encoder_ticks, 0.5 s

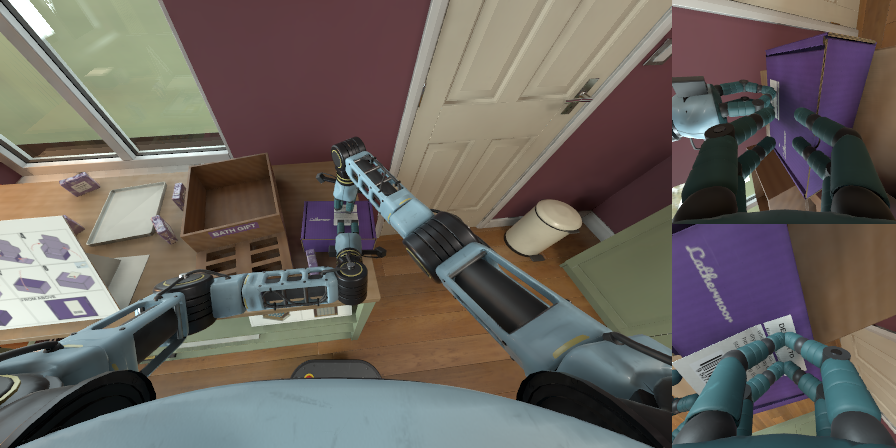R joints 58 -10 -38 37 24 -87 47, 594 -31 914, 8 0 -100, 95 -29 8, 0, tips 18 -4 130, 19 6 131, -19 5 130, -19 -5 130. L joints 39 13 -86 99 -23 -85 88, 484 -31 937, 88 0 -47, -47 0 -88, 19, tips 19 18 131, 19 -17 131, -19 -17 131, -19 17 131. Torso joints 787. Base. Head 0 54. Camera 121 0 1477, 58 0 -81, 0 -100 0
2706,1935,1618,2471,2321,1055,2581,0,18,-4,130,19,6,131,-19,5,130,-19,-5,130,2487,2195,1074,3176,1791,1084,3044,19,19,18,131,19,-17,131,-19,-17,131,-19,17,131,787,0,0,2048,2049,2668

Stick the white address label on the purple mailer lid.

2707,1930,1620,2442,2324,1078,2573,0,18,10,123,19,-17,118,-19,-17,118,-19,16,119,2488,2193,1076,3173,1794,1085,3042,21,19,19,131,19,-19,131,-19,-19,131,-19,19,132,786,0,0,2048,2049,2668
